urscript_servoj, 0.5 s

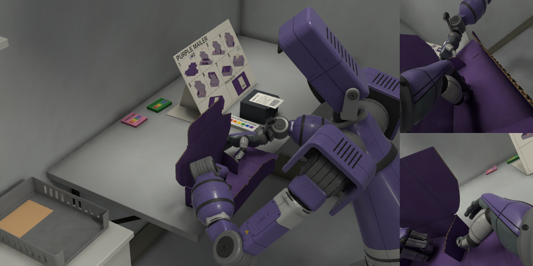R joints 41 41 -21 96 93 -34 20, 537 -131 42, 5 92 -39, 100 -6 -2, 56, tips 15 13 124, 21 83 125, 4 85 125, -13 84 122. L joints 62 30 -41 105 66 -67 -41, 481 16 17, 16 -13 -98, -12 98 -15, 0, tips 11 -44 122, 23 -46 124, 3 -53 125, -13 -51 122. Torso joints 375. Base. Camera -322 1396 1273, 45 -71 -54, -85 -53 0
servoj([0.7084, 0.7123, -0.3626, 1.6823, 1.6302, -0.5922, 0.3573]) # right
rq_move(106) # right
set_thumb([0.015, 0.013, 0.124]) # right
set_index([0.021, 0.083, 0.125]) # right
set_middle([0.004, 0.085, 0.125]) # right
set_ring([-0.013, 0.084, 0.122]) # right
servoj([1.0770, 0.5212, -0.7168, 1.8248, 1.1586, -1.1609, -0.7220]) # left
rq_move(255) # left
set_thumb([0.011, -0.044, 0.122]) # left
set_index([0.023, -0.046, 0.124]) # left
set_middle([0.003, -0.053, 0.125]) # left
set_ring([-0.013, -0.051, 0.122]) # left
set_torso([0.375])
set_base([0.000, 0.000, 0.0000])

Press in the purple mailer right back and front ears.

servoj([0.7680, 0.6654, -0.4062, 1.6450, 1.6461, -0.6583, 0.3264]) # right
rq_move(144) # right
set_thumb([0.015, 0.018, 0.125]) # right
set_index([0.021, 0.075, 0.125]) # right
set_middle([0.004, 0.075, 0.126]) # right
set_ring([-0.013, 0.076, 0.122]) # right
servoj([1.0635, 0.5212, -0.7280, 1.8083, 1.1480, -1.1540, -0.7383]) # left
set_thumb([0.012, -0.044, 0.122]) # left
set_index([0.024, -0.051, 0.126]) # left
set_middle([0.004, -0.051, 0.125]) # left
set_base([0.000, 0.000, -0.0001])
